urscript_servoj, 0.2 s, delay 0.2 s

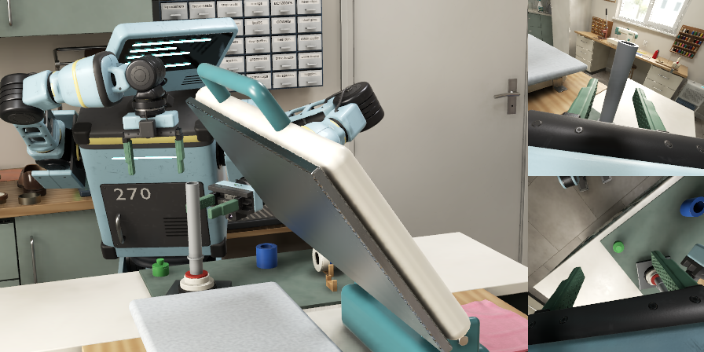R joints 149 2 -87 80 -58 97 -95, 428 65 239, -5 4 -100, 8 100 4, 98. L joints -20 124 36 123 133 27 151, 585 180 184, 77 -63 -6, -63 -77 1, 52. Torso joints 371. Camera 2248 370 622, -98 -4 -22, -3 100 -3
servoj([2.6053, 0.0419, -1.5260, 1.3935, -1.0161, 1.6849, -1.6578]) # right
rq_move(28) # right
servoj([-0.3483, 2.1634, 0.6201, 2.1431, 2.3133, 0.4793, 2.6393]) # left
rq_move(135) # left
set_torso([0.371])

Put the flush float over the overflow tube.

servoj([2.5124, 0.0123, -1.5289, 1.3515, -0.9666, 1.5518, -1.4474]) # right
rq_move(58) # right
servoj([-0.0732, 1.9894, 0.4528, 2.1918, 2.3089, 0.1192, 2.5766]) # left
rq_move(110) # left
